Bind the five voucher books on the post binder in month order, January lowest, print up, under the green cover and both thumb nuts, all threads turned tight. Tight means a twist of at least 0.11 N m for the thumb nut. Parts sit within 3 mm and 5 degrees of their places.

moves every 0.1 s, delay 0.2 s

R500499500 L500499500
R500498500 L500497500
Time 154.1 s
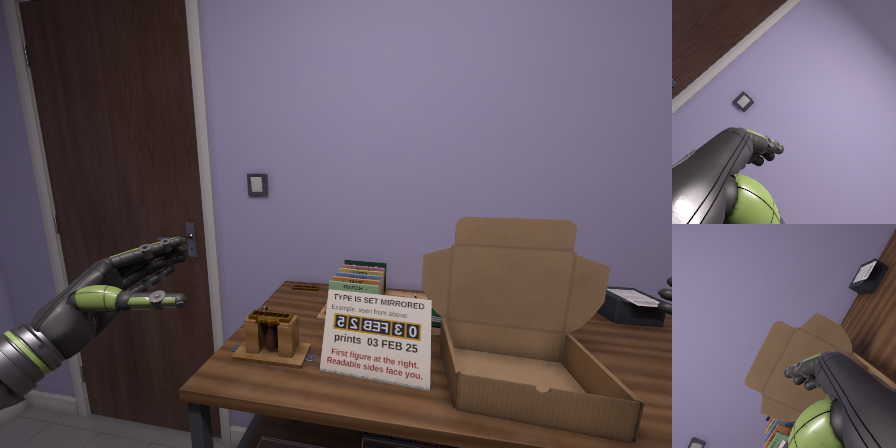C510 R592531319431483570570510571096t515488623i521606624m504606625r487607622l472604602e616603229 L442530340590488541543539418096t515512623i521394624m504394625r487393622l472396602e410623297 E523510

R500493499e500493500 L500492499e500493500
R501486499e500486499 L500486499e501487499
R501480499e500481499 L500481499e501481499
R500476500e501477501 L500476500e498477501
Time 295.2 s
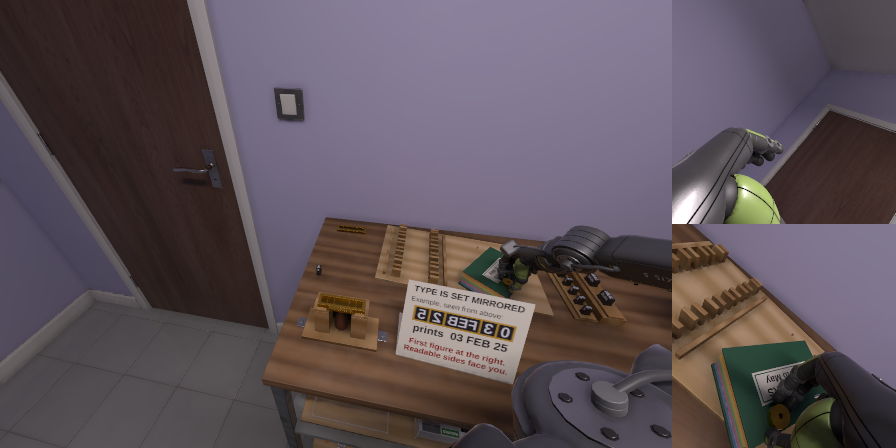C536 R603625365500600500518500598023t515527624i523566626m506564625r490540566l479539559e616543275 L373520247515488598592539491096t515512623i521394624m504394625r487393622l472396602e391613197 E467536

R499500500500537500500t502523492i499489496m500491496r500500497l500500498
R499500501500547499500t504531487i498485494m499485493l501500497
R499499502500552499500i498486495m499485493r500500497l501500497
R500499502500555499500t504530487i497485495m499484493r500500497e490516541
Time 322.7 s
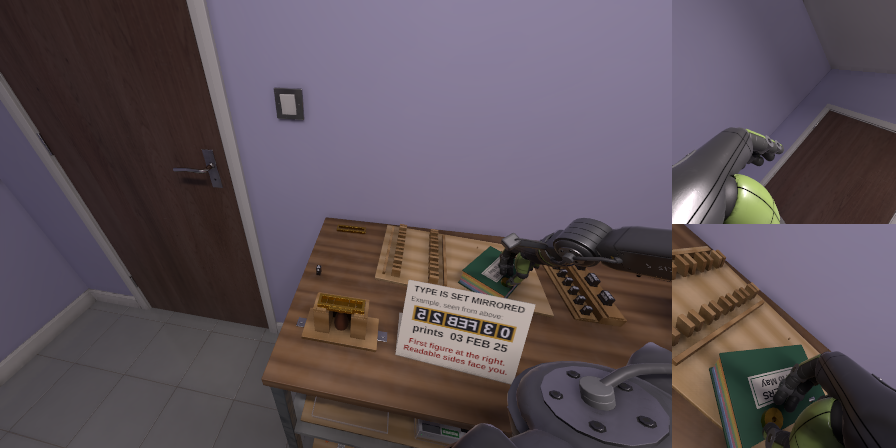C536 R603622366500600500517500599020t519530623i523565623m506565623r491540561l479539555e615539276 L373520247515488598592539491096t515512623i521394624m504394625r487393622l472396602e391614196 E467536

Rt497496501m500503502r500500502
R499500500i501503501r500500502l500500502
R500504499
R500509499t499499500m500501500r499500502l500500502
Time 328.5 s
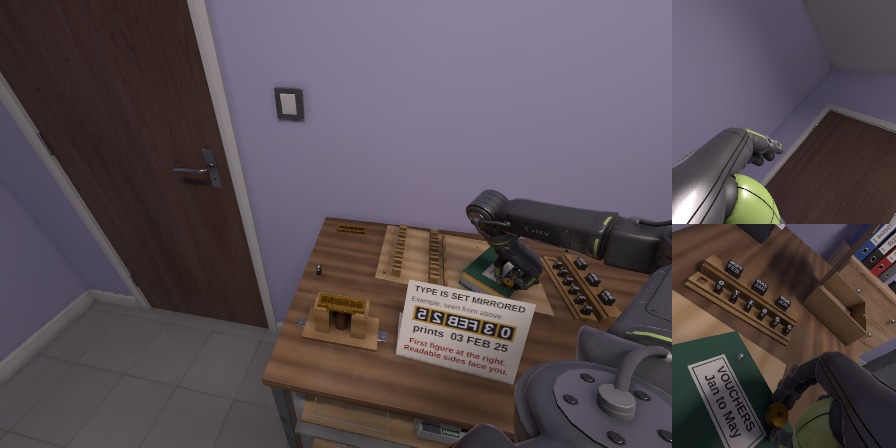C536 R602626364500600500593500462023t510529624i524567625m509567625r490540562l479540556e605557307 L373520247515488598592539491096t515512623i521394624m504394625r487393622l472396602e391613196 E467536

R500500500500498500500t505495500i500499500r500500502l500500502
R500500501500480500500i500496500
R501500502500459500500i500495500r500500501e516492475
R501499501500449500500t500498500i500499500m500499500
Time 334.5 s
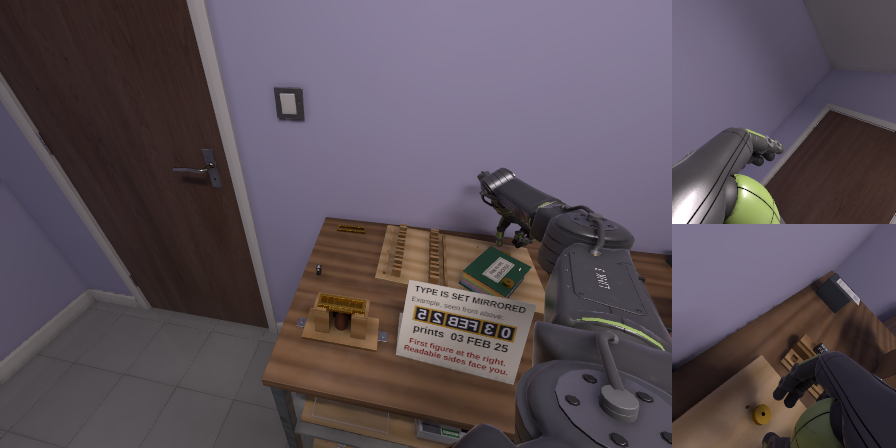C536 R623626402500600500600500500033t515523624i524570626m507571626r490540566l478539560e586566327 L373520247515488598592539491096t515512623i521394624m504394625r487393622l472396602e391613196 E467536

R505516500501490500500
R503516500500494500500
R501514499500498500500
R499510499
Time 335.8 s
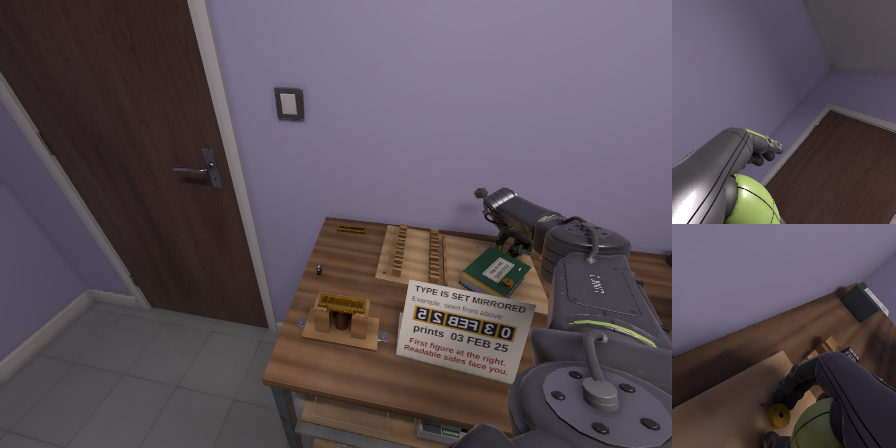C536 R626637403500600501599500515028t515524625i524567626m507567626r490540566l478539560e587570326 L373520247515488598592539491096t515512623i521394624m504394625r487393622l472396602e391613196 E467536

Ri499490497m499490497r500500497
Ri499490497r500500497l501500497
Rt501518494i499489497
Rm500491497r500500497l500500498
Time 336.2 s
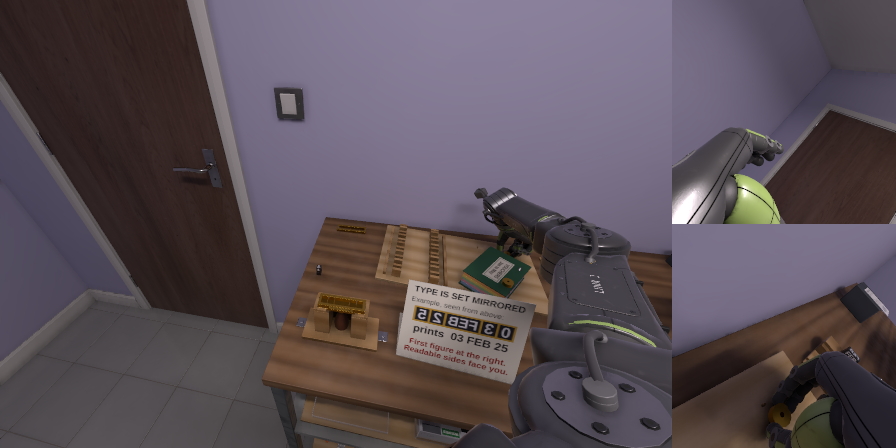C536 R626637403500600501599500515017t516532623i523564625m506563624r491540563l479539557e587570325 L373520247515488598592539491096t515512623i521394624m504394625r487393622l472396602e391613196 E467536

Rl500500498
hold
R499499499r499501498l500501498
R499490499
R499479499500499500500
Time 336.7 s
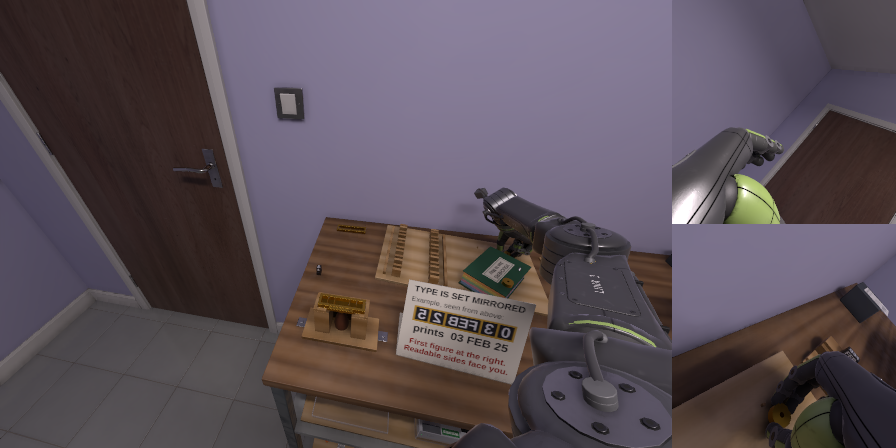C536 R626637403500600501599500515016t516532623i524563625m505562624r491540559l479540554e587570325 L373520247515488598592539491096t515512623i521394624m504394625r487393622l472396602e391613196 E467536

R499470497500497500500r500501499l500501498
R498467495500494500500
R498471492500490500500
R498478490500487500500t500519493r500501499
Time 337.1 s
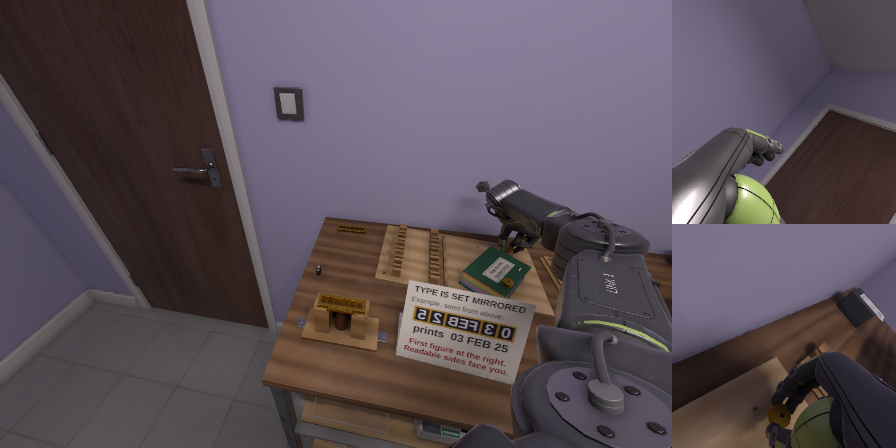C536 R626630402500600500599500517016t516532623i524562625m505562625r490541557l478541552e591566323 L373520247515488598592539491096t515512623i521394624m504394625r487393622l472396602e391613196 E467536

R497483489500484501500
R496485487500483501500
R496488486500482500500
R496493485500482500500
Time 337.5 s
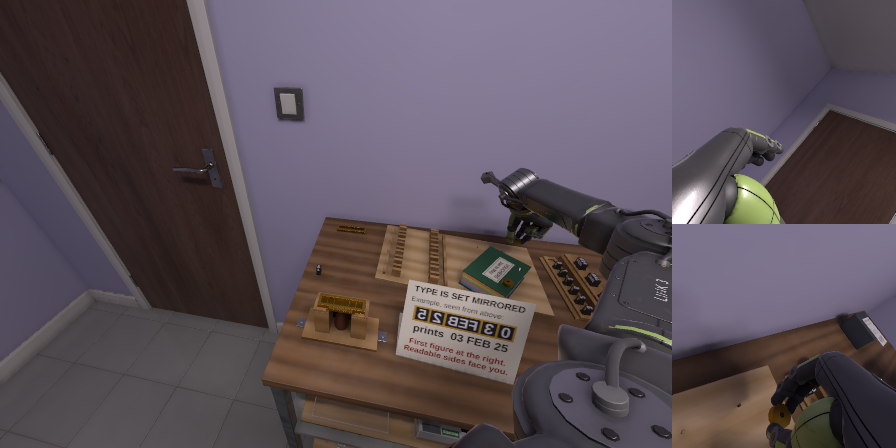C536 R625621400500600500595499532016t515532623i524562625m505563625r490542556l478541551e600560314 L373520247515488598592539491096t515512623i521394624m504394625r487393622l472396602e391613196 E467536

R496496485500483501500e516491476
R496498484500483501500
R496500484500482500500
R496500484500482500500
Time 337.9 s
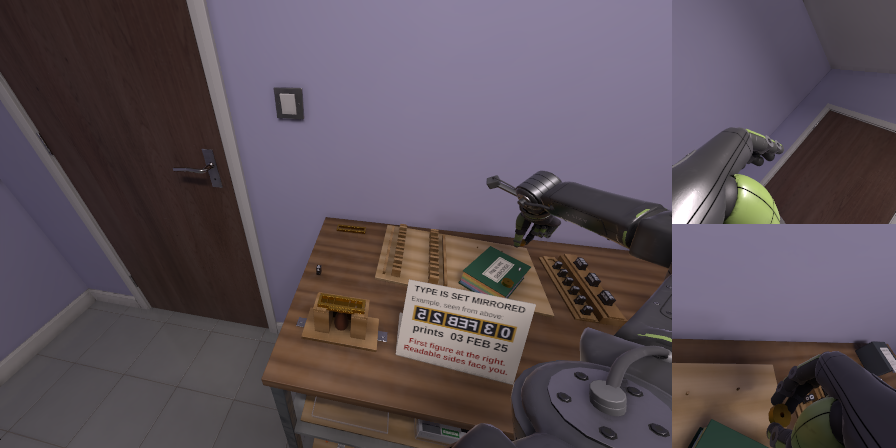C536 R623617393500600500581500559016t515532623i524563625m505563625r490542556l478541551e608555303 L373520247515488598592539491096t515512623i521394624m504394625r487393622l472396602e391613196 E467536

R495499484500483501500
R495499484500483501500
R495499485500483500500t501518494m501490496r499501499
R495499485500483500500
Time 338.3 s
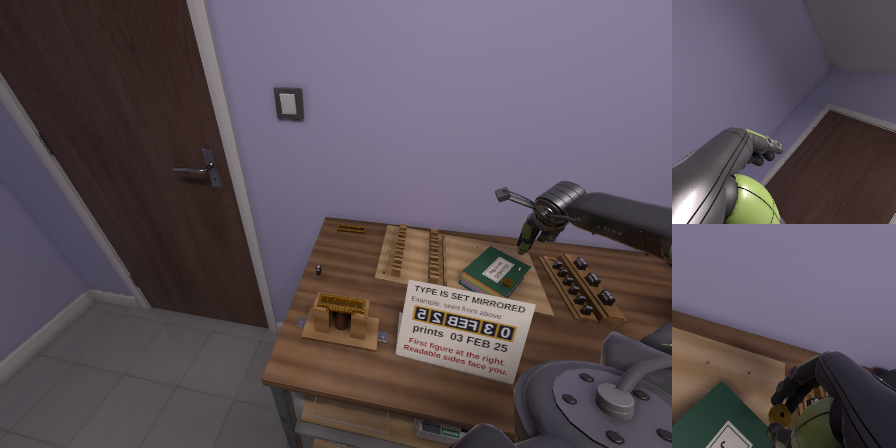C536 R621617386500600500562500579016t515532623i524563625m505563625r490542556l478541551e612550293 L373520247515488598592539491096t515512623i521394624m504394625r487393622l472396602e391613196 E467536

R496499485500483500500
R496499487500485500500e504498485
R497499490500489500500e503500489
R497499494499493501500e502502492
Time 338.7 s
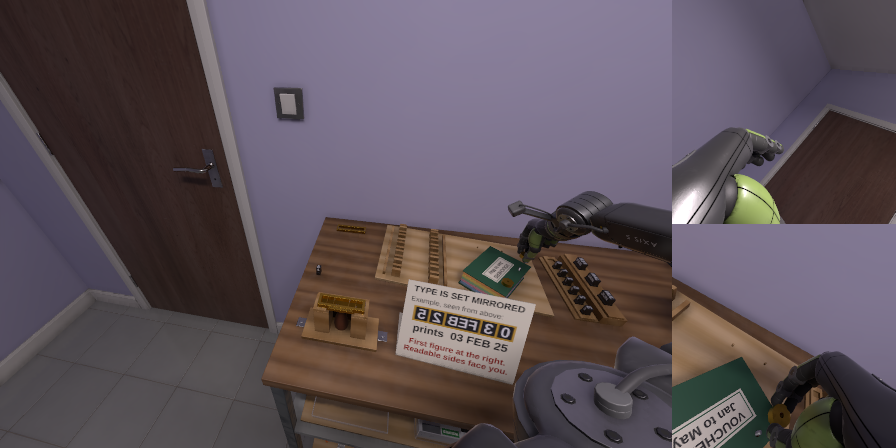C536 R620618380500600501539499592016t515532624i524562625m507563625r489543556l478541551e615547285 L373520247515488598592539491096t515512623i521394624m504394625r487393622l472396602e391613196 E467536

R499499497e501502496
R499499499500499500500e500499499
hold
hold
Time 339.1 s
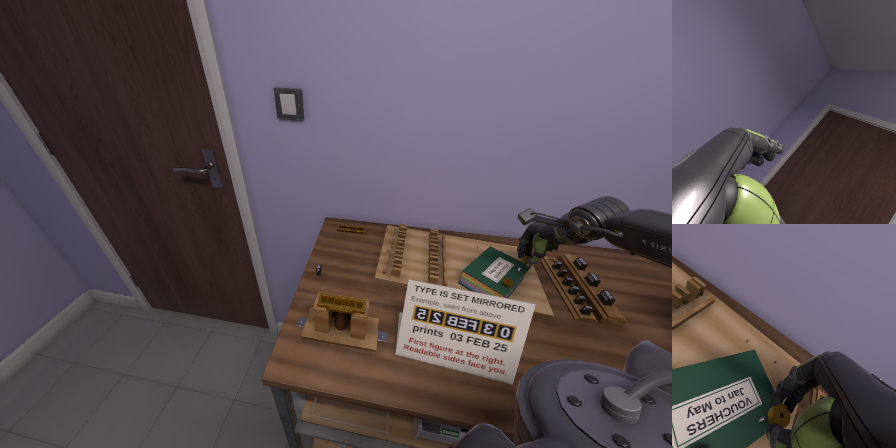C536 R619618377500600500528500596016t515532624i524562625m507563625r489543556l478541551e615548281 L373520247515488598592539491096t515512623i521394624m504394625r487393622l472396602e391613196 E467536

hold
hold
R498504502
R496508503
R496510502
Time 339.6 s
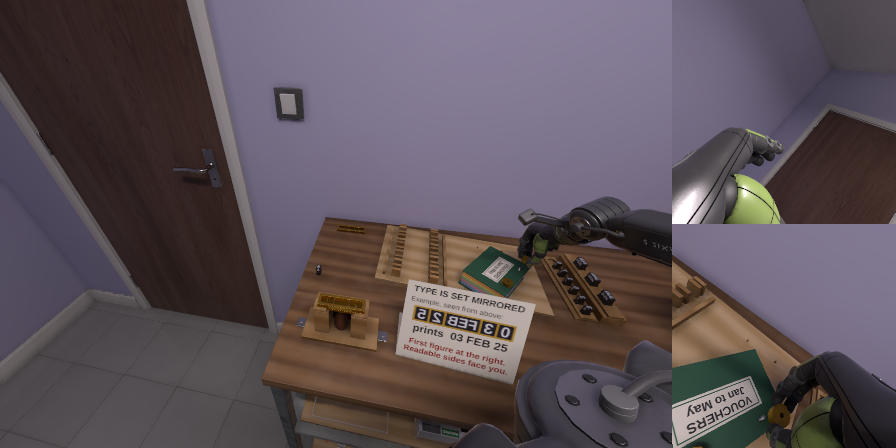C536 R619618377500600500528500596016t515532624i524562625m507563625r489543556l478541551e615547281 L373520247515488598592539491096t515512623i521394624m504394625r487393622l472396602e391613196 E467536

R498509500t502519494
R499507500
R499505499
hold
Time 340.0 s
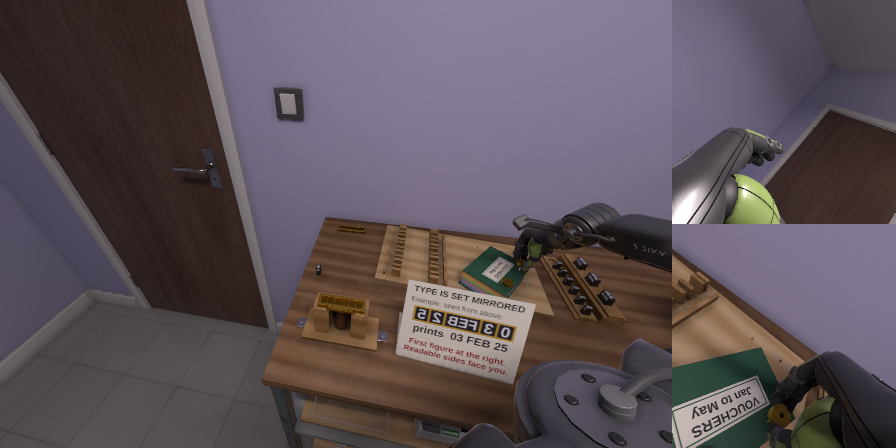C536 R618622378500600500528500596016t515532624i524562625m507563625r489543556l478541551e615548283 L373520247515488598592539491096t515512623i521394624m504394625r487393622l472396602e391613196 E467536

hold
hold
R499499500500515500500e501510501
R499499500500531499500e501520504
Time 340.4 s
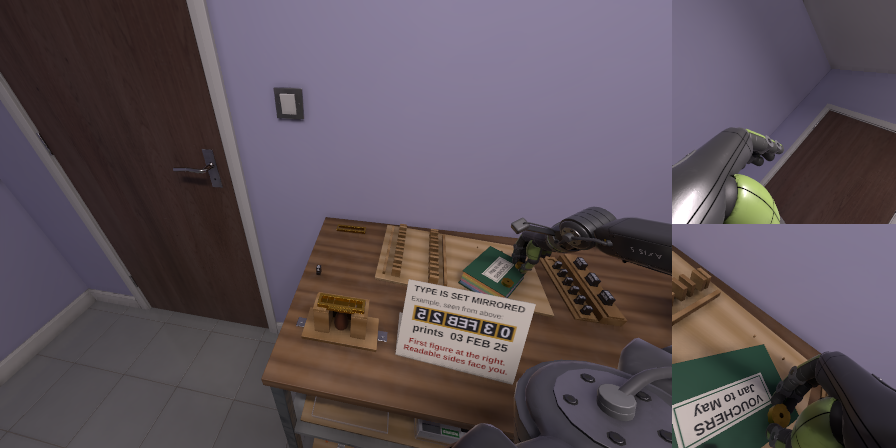C536 R618624378500600500528500596016t515532624i524562625m507563625r489543556l478541551e615548284 L373520247515488598592539491096t515512623i521394624m504394625r487393622l472396602e391613196 E467536

R500498501500537499500e498517512
R500498501500544499500
R500497501501551499500
R500497501501555499500
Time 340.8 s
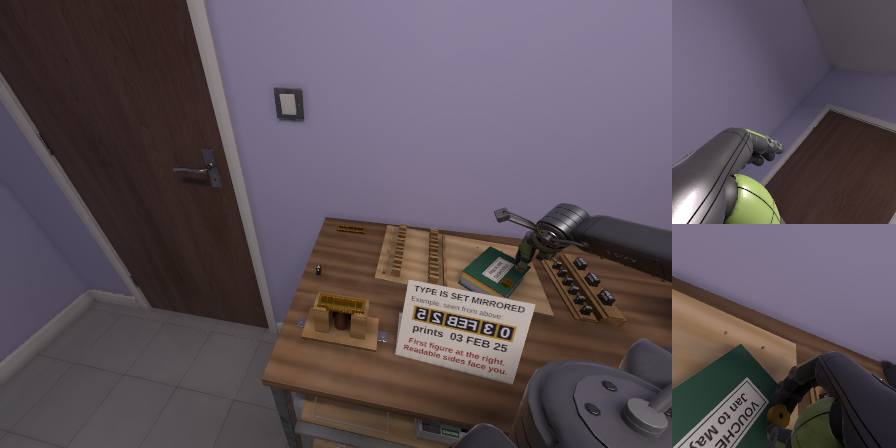C536 R618625378499600500567501574016t515531624i524562625m507562625r489543556l478541551e615554286 L373520247515488598592539491096t515512623i521394624m504394625r487393622l472396602e391613196 E467536

R501498501500555499500t503519494i498492498m499492496
R500497500500555499500
R500497499500555499500t503518494
R500498498500553500500t502517494
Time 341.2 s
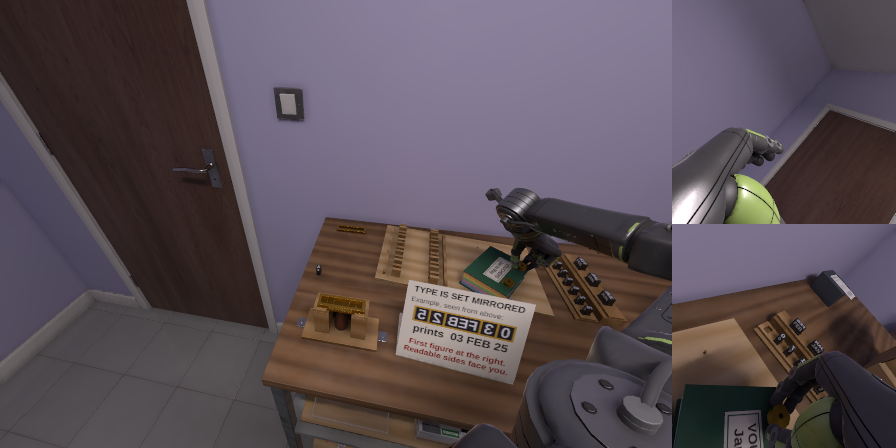C536 R618625378500600501600500502016t515531624i524562625m506562625r489543556l478541551e608556302 L373520247515488598592539491096t515512623i521394624m504394625r487393622l472396602e391613196 E467536

R499497498500549500500t501514496i498493498m500493497e467506537 Le500501500
R499497498499532500500t500506498i499497499m500497499
R499497498500509500500t499499500i500501500m500501500
R499498498500484500500t499497500i500502500m500503500
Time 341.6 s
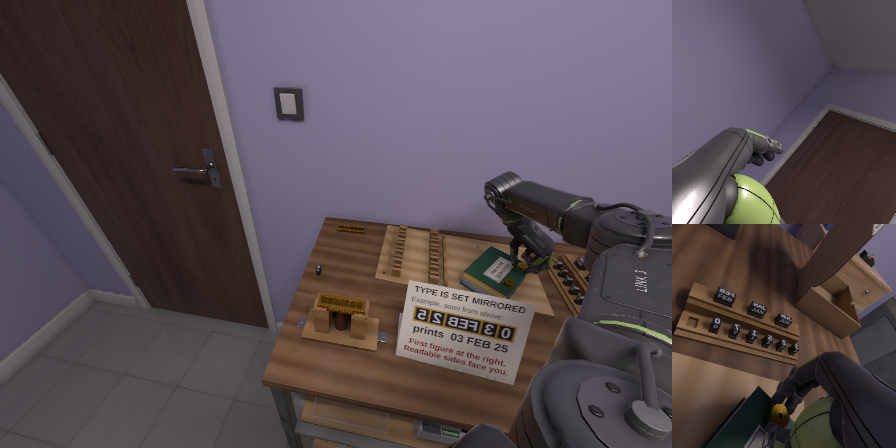C536 R618625378500600500574500433017t517531624i523563625m506562624r489543556l478541551e595560319 L373520247515488598592539491096t515512623i521394624m504394625r487393622l472396602e391613196 E467536

R499497498500463500500t499496500i500504500m500505500
R499498499500451500500
R499498499500448501500t500497500m500502500r500499501l500500501
R499499499500447501500r500498504l500499504
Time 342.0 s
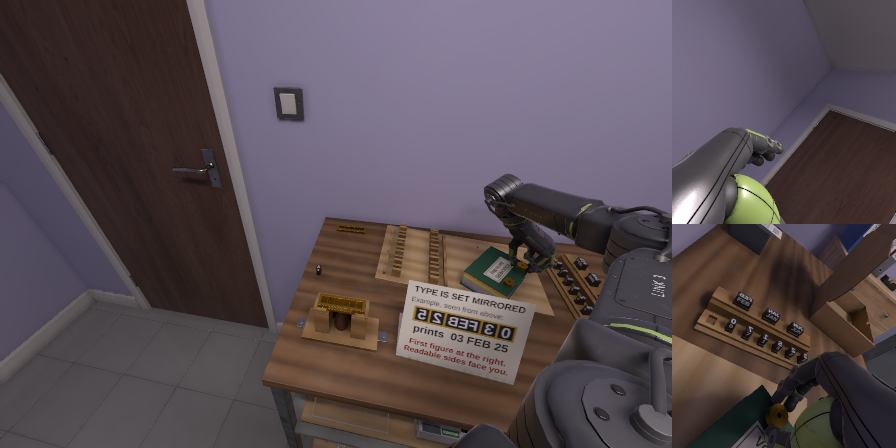C536 R618624378500600500592500461024t516528624i524566626m506566625r489543556l478541551e599559316 L373520247515488598592539491096t515512623i521394624m504394625r487393622l472396602e391613196 E467536

R499499499500446500500t499499500r500499504l501497504e525494456
R499499499500446500500m500501500r500499507l501498505
R499499499499447501500l500500502e516496460
R499499499500450501500r500500504l500500502
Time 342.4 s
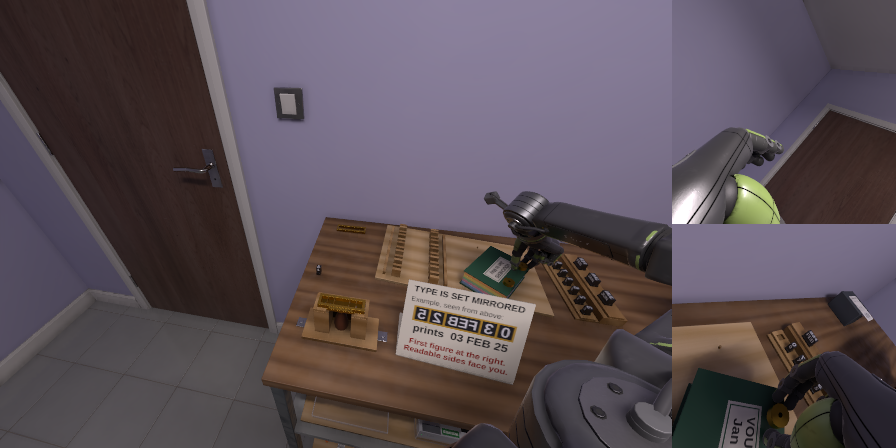C536 R618624378500600500591500541027t516526624i524568626m506568625r490541560l478539554e610557298 L373520247515488598592539491096t515512623i521394624m504394625r487393622l472396602e391613196 E467536

R498500499500456501500l500500502
R499500499500462501500r500500502e502484489
R500499500500475501500l501500502
hold
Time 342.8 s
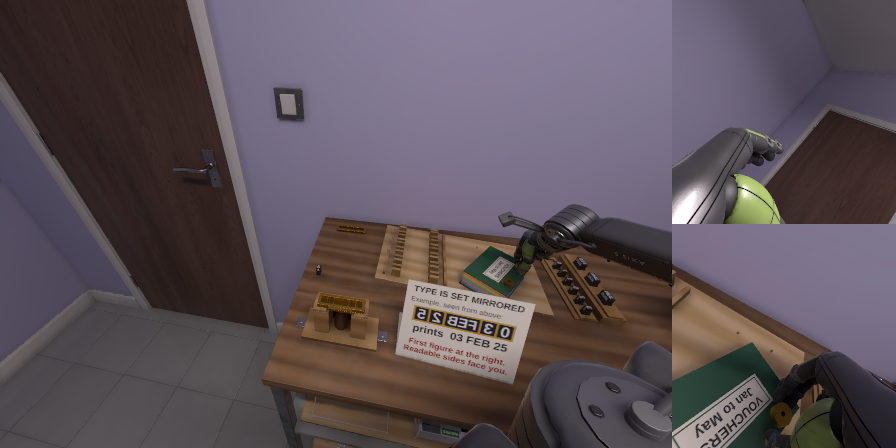C536 R617624378500600499542501591028t515526624i524568626m506569625r490541564l478539557e615554284 L373520247515488598592539491096t515512623i521394624m504394625r487393622l472396602e391613197 E467536

Rl501500501
hold
Rt500503500i500496499m500497500l500500501
R501499500t500504500i500494499m500496500r500499500
R502499501501501500500t500504500i500495500m500496500
R501499501t500504500i500501500m500496500
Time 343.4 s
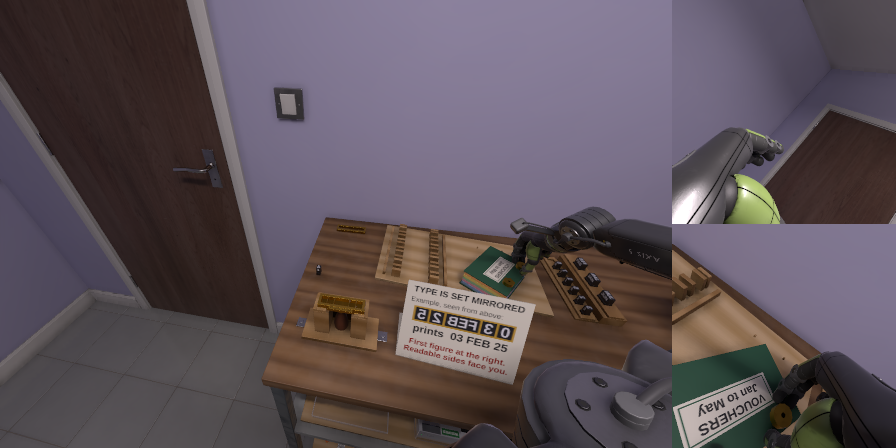C536 R618624378500600500528500596027t515526624i524567625m506568625r490541566l479539559e615551283 L373520247515488598592539491096t515512623i521394624m504394625r487393622l472396602e391614196 E467536

R500498500500502500500t500501500i499500500m500499500
R500499499499514500500t501513496i499494498m500495498r500501498l501500498
R499499500500529499500t502521493i499489497m500491496r500500497e498504509
R499498500500538499500t502524491i499488496m499489495l501500497
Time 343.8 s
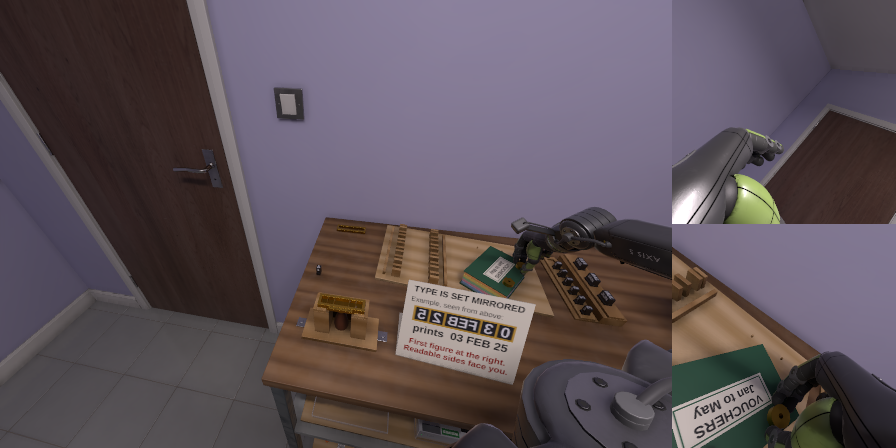C536 R619624378500600500530500595021t515529624i523565625m506564625r490540566l478539560e615551283 L373520247515488598592539491096t515512623i521394624m504394625r487393622l472396602e391614196 E467536

R500498501500545499500t502525490i498488496m499488495r500500497
R500498501501551499500t503527489i498487495m499487494r500500497l501500497
R500497500501554499500
R501498500500554499500t504529487i498486495m500486494r500500497l500501498
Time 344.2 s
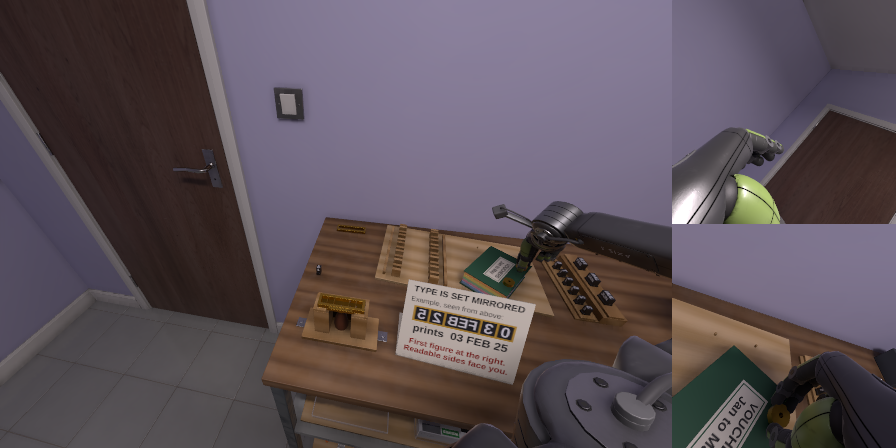C536 R618624378500600499575501567016t515532624i524562625m506563624r490540563l479539557e613553290 L373520247515488598592539491096t515512623i521394624m504394625r487393622l472396602e391613196 E467536

R500498499500554500500t503527488i497488495m500487494l500500498
R500497499500554500500t503525490i498489496m500488495r500501497l500500498
R499497499500553499500t503523491i498490496m499489495l500501498
R499497499500550499500t502518494i499492498m499491497l500501499e467509537
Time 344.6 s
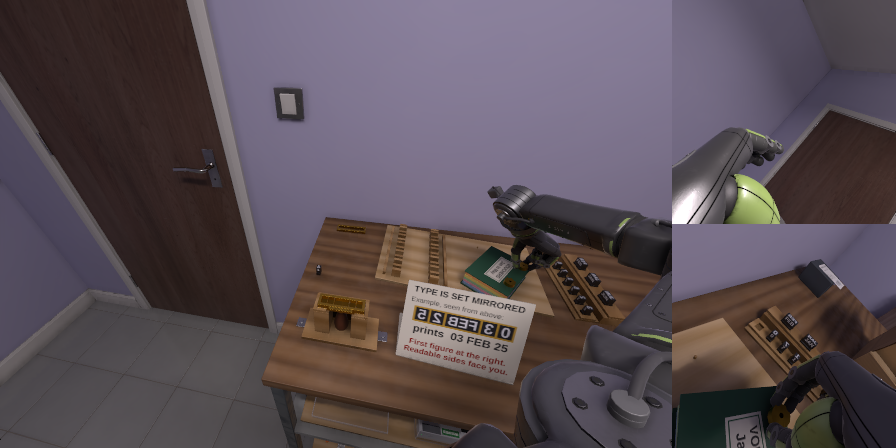C536 R619624378500600500600500492015t515532623i524561624m506563624r490540560l479540554e605557307 L373520247515488598592539491096t515512623i521394624m504394625r487393622l472396602e391613196 E467536

R498497498500531500500t501507498i499497499m500496499r500500501
R498497499500507500500t500499500i499501500m501501500l500499501
R500498498500481500500t500497500i499502500m501502500r500499501
R501498498500461500500t500496500i500503500m500503500
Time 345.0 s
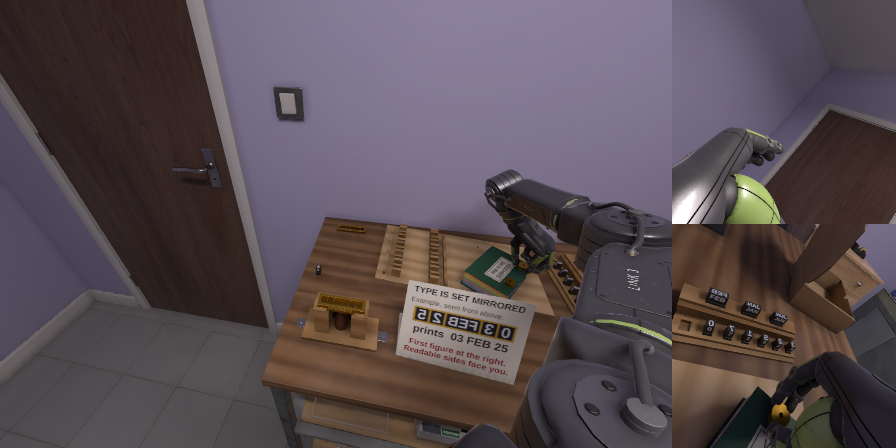C536 R619624378500600500573500431017t515532624i524563625m506564625r490541558l478540552e593561321 L373520247515488598592539491096t515512623i521394624m504394625r487393622l472396602e391613196 E467536

R500498498500451500500
R500499499500448501500i500501500m500501500
R499499500500447501500t500498500r500500502l501500502
R499499499500447501500i500501500r500500503
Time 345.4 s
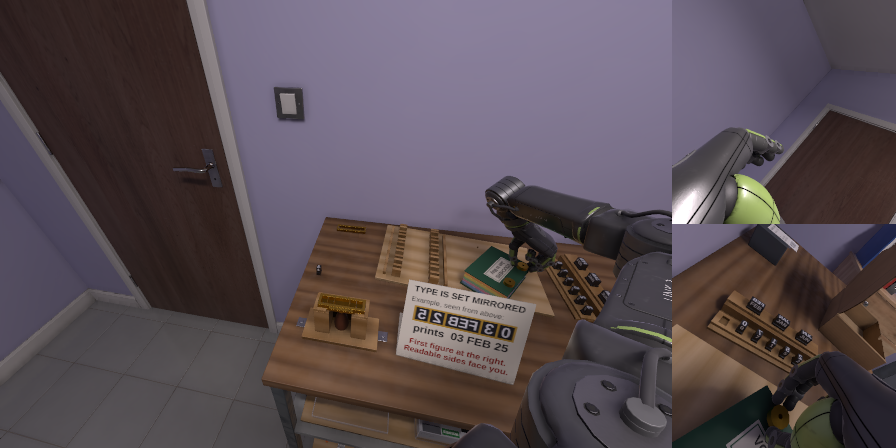C536 R619624378501600500596499473024t515528624i524566625m506567625r490540559l478539553e602559311 L373520247515488598592539491096t515512623i521394624m504394625r487393622l472396602e391613196 E467536

R499499499500446501500m500501500r500500503e520493458
R499499499500446501500i500502500r500501503l500500502
R499499499500452501500r500501504
R499499499500460501500t500499501l500500502
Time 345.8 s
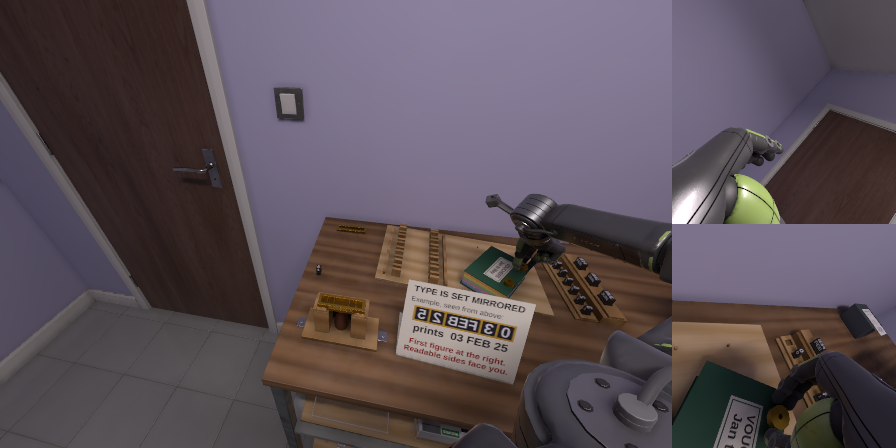C536 R619624378500600499586500552026t515526624i524567625m507567625r490540561l479539555e612554293 L373520247515488598592539491096t515512623i521394624m504394625r487393622l472396602e391613196 E467536

R499500500500464501500r500500502l500500502e501484491
R500499500501475501500r500500501
R501498501501490500500l500500502
hold
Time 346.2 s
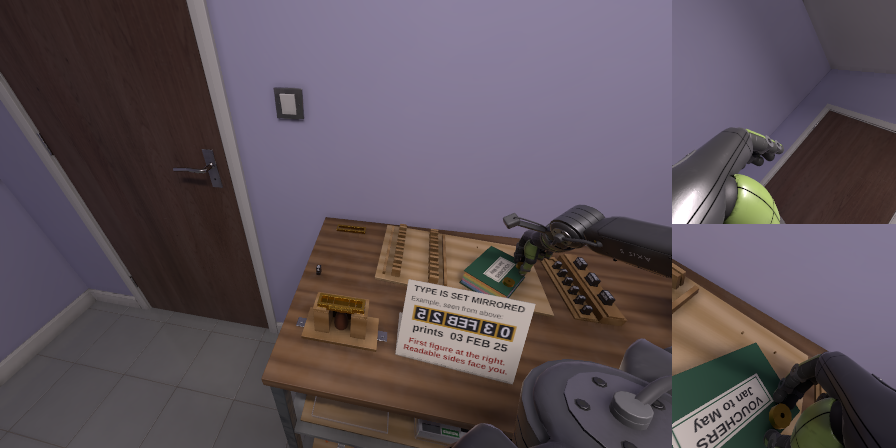C536 R618624378500600499536501593028t515525624i523568625m507568625r490540565l478539557e615550285 L373520247515488598592539491096t515512623i521394624m504394625r487393622l472396602e391613196 E467536

R499499500
Rt500504500i500499501m500498500
R499499499t500506500i500496501m500495500
R499499499500501500500t500506500i500496500
Rt500504500i500494500m500495500
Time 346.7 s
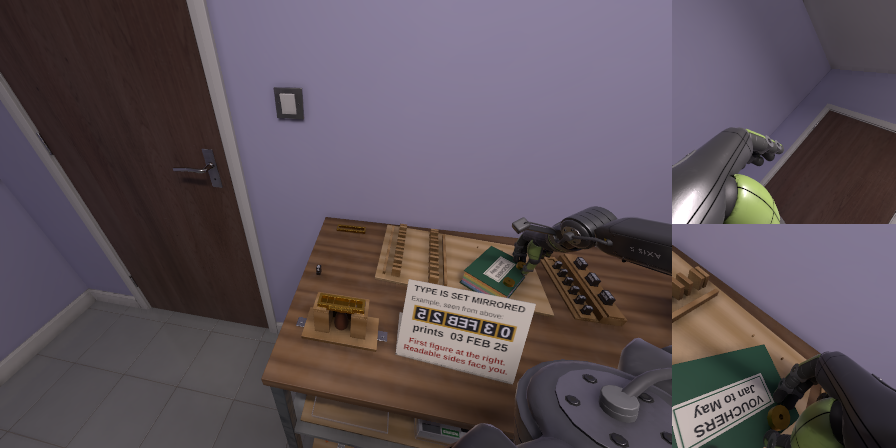C536 R619624378500600500528500596027t515526625i523568625m507568625r490540566l478539559e615549284 L373520247515488598592539491096t515512623i521394624m504394625r487393622l472396602e391613196 E467536

R499498499500502500500t501507498i500496499m499497499
R499499499500513500500t501514495i499494498m499494497r500500497l501500497e500502501
R499499500500527499500e500512505
R499498501500535499500t501514495i499492497m500493497
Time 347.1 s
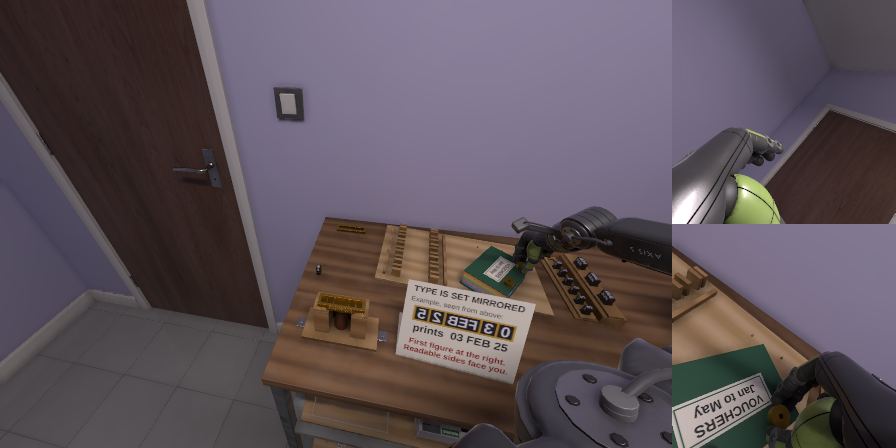C536 R619624378500600500530500596019t515530625i524564626m507564626r490540566l478539559e615549284 L373520247515488598592539491096t515512623i521394624m504394625r487393622l472396602e391613196 E467536

R500497501500543499500t501516495i499490497m500492497r500500497l501501498e494510521
R500497501501550499500t502522493i498488497m500489496l501501498
R500497501501553499500t503526490i498487496m500488495r500500497l500500498
R500497500500554499500r500500497l500500498
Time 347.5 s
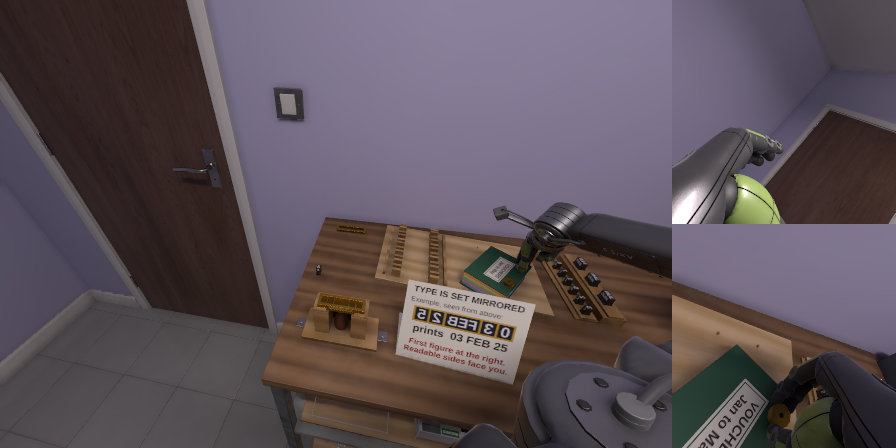C536 R619625378500600499572501569017t515532624i524563625m506563625r490540562l479539556e614553289 L373520247515488598592539491096t515512623i521394624m504394625r487393622l472396602e391613196 E467536

R500497499500554499500t503523492i498489496m500490496l500500498
R499497499500554500500t503519494i498491497m499491497r499501497l500501498
R499497499500553500500t502517494i498492497m499493497l500501498
R499497499500552499500t502514496i498493498m500494498e466509539
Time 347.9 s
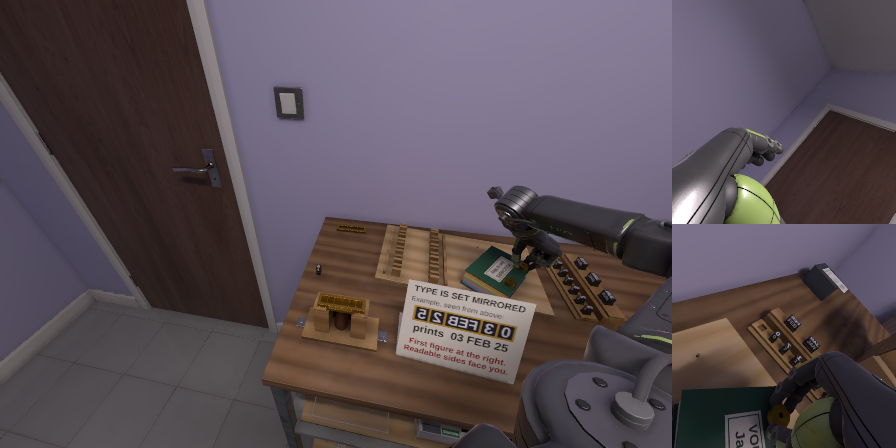C536 R619624378500600500600500495016t515532624i525562625m506563625r491540559l479540553e606557306 L373520247515488598592539491096t515512623i521394624m504394625r487393622l472396602e390613196 E467536

R499497498500535499500t501506498i499497499m501497499r501500500l501500500
R498497499500512500500t500499500i500499500m501500500r501499501l500499501
R499498498500486500500t500497500i500502500m500502500
R499497498500464501500t500495500i500503499m500504499
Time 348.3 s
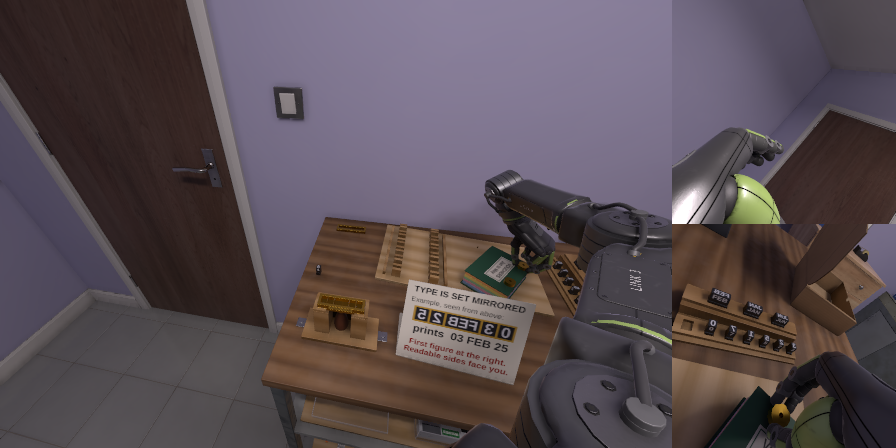C536 R619624378501600500573500432017t515532624i524563626m506564626r490541557l479541552e593561320 L373520247515488598592539491096t515512623i521394624m504394625r487393622l472396602e391613196 E467536

R500498498500453501500t500494500i499504499m500505499r499500503l500500502
R500499499500449500500t500496500r499500504l501499504
R499499500500447500500m500501500r500499503l500499503
R499499500500446501500r500500502
